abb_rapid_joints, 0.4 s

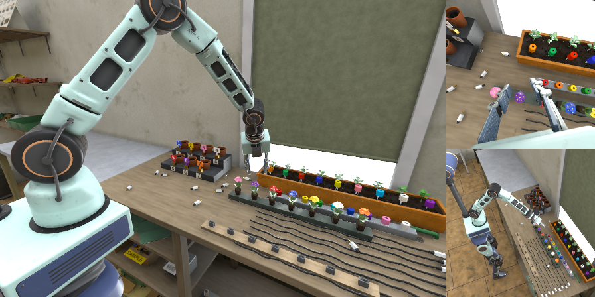R joints 33 36 2 103 42 26 -95, 578 -236 149, 45 9 -89, 43 -89 13, 51. Torso joints 443. Base. Camera -149 -494 516, 82 46 -35, 49 -87 -1
MoveAbsJ [33.4,36.0,2.1,103.0,41.7,26.1,-94.7], vmax, fine, tool0;
g_MoveTo 51.0;
Set_torso [442.8];
Set_base [0.0,0.0,0.0];

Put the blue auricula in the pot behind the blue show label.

MoveAbsJ [44.5,37.6,5.5,102.2,53.1,24.4,-97.9], vmax, fine, tool0;
Set_torso [441.7];
Set_base [0.0,0.1,0.0];
